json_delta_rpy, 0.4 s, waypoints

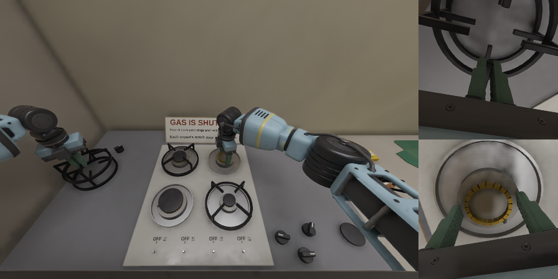R 594 -71 44, 0 0 -100, -97 -23 0, 75. L 496 487 113, 0 0 -100, 52 -85 0, 7. Base. Head 0 44. Camera 169 0 553, 72 0 -69, 0 -100 0

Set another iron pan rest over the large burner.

{"right": {"position": {"x": -37.2, "y": -49.8, "z": 27.5}, "rotation": {"roll": 0.0, "pitch": -0.1, "yaw": 1.8}, "grip": 0.77}, "left": {"position": {"x": -19.3, "y": -54.6, "z": 29.7}, "rotation": {"roll": 0.2, "pitch": -0.3, "yaw": 2.3}, "grip": 0.00}, "base": {"forward": 0.1, "left": -0.1, "turn_left": 0.0}}
